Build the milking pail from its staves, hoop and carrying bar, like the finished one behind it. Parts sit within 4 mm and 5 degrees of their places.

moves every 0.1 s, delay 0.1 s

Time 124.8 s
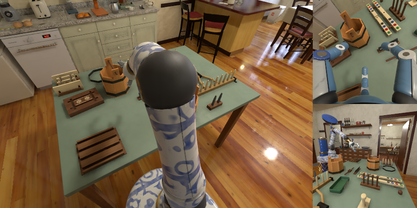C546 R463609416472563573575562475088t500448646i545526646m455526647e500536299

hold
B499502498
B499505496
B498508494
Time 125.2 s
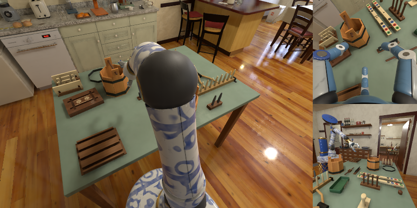C546 R463609416472563572575562475088t500448646i545526646m455526647e500536299

B498510492
R500500500 B497513489
B497515487
B496517486
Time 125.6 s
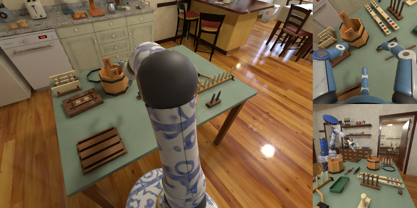C546 R463610416472563572575562475088t500448646i545526646m455526647e500536299

B496519484
B495522482
B495525480
B494527479
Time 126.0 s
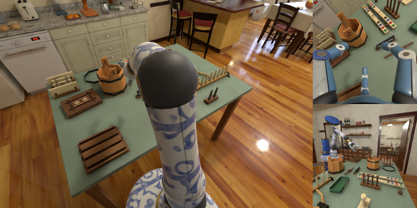C546 R463610416472563572575562475088t500448646i545526646m455526647e500536299

B494529477
B494531475
B494533473
B493534471
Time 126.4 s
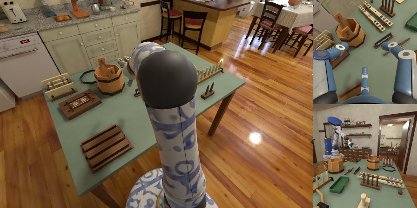C546 R463610416472563572575562475088t500448646i545526646m455526647e500536299

B492536470
B492538469
B492541467
B492542466
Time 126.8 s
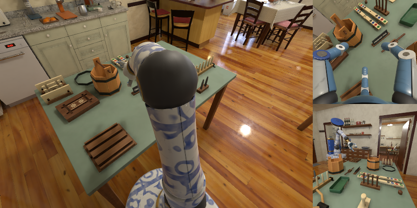C546 R463610416472563572575562475088t500448646i545526646m455526647e500536299

B491543465
B491545464
B491546462
B491547461
